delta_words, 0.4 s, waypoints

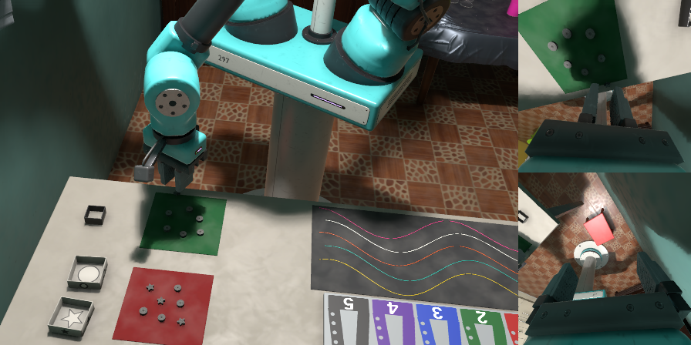R -437 496 891, 0 100 0, -85 0 53, 94. L -100 706 727, 0 100 0, -85 0 53, 21. Camera 758, 4 69 73, 100 -6 0

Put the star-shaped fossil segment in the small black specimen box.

R right 0 L left 4 down 39 away 4 tipaway 0
